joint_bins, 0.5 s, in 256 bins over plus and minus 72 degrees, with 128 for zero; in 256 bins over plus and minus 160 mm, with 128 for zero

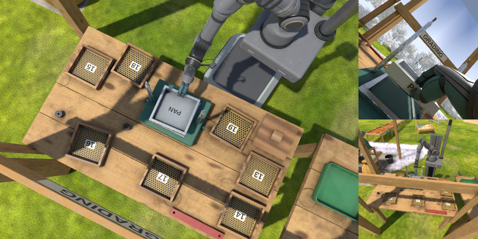R joints 55 44 12 120 -60 -62 9, 496 -175 134, 64 10 -76, 75 12 65, 8, tips 12 30 104, 17 50 105, 4 51 105. Torso joints 527. Base. Camera 740 -37 1276, -13 -7 -99, -58 82 1

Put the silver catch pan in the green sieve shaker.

127 136 127 125 129 126 124 0 128 128 128 128 128 128 128 128 128 128 128 128 128
